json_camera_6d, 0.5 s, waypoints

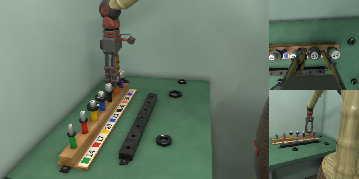R -83 -44 1020, 3 92 40, 26 -39 88, 59. Camera 1268, -3 -92 -40
{"arm": {"position": [-0.083, -0.044, 1.020], "rotation": [-0.966, -0.080, 0.247, 0.258, -0.392, 0.883], "gripper": 0.059}}

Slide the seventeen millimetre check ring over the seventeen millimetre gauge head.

{"arm": {"position": [-0.072, -0.078, 1.014], "rotation": [-0.966, -0.079, 0.248, 0.259, -0.391, 0.883], "gripper": 0.056}}
